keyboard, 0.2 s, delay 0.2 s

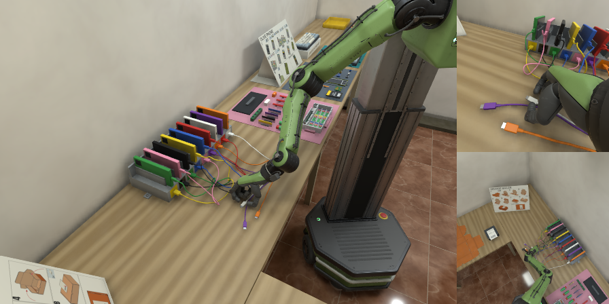R 32 786 679, -20 91 -36, -88 0 47, 13, tips 17 27 106, 17 67 108, 6 44 74, -10 40 66. Base. Camera 789, -2 63 78, 100 2 0

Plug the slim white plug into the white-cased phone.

> a3 f1 w3 k1
